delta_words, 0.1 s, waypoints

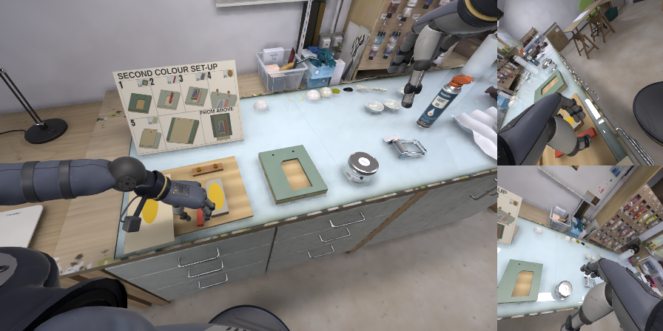R 272 197 354, 0 100 0, 26 0 97, 96, tips 15 -12 123, 21 106 124, 4 106 125, -13 107 122, -28 104 102. L -144 543 264, 0 100 0, -99 0 -14, 30, tips 15 -24 124, 23 -70 125, 7 -69 126, -10 -40 66, -22 -39 60. Base. Camera 619, 0 77 64, 100 0 0

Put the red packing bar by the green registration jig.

L down 2 near 1 cw 1t500499499i500500500m500499500r500500499l500500500 B500500500
